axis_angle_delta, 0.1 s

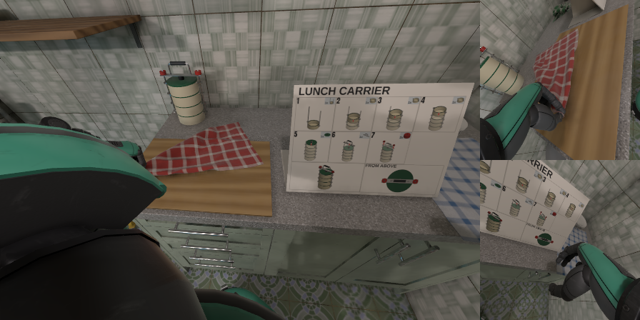R 440 -189 1101, 0 0 -100, 98 18 0, 45, tips 15 17 124, 24 76 125, 6 77 125, -10 40 66, -22 39 60. L 177 543 952, 0 -1 -100, -98 22 0, 0, tips 8 -45 121, 17 -51 124, 7 -46 62, -11 -43 55, -22 -42 51. Base. Head 38 42. Camera 95 51 1362, 54 46 -71, 61 -79 -4

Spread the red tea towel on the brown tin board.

right position: 0.0 0.1 0.0; gripper: 4.4; thumb: 0.0 0.0 0.0; index: 0.0 0.0 0.0; middle: 0.0 0.0 0.0; ring: 0.0 0.0 0.0; little: 0.0 0.0 0.1
left position: 1.8 -1.5 0.0; rotation: 0.00 0.00 -1.00 1.5; thumb: 0.9 -1.1 -0.3; index: 0.2 1.2 -0.5; middle: 0.0 0.0 0.0; ring: 0.0 0.0 0.0; little: 0.0 0.0 0.1
base: -0.1 0.9 1.5
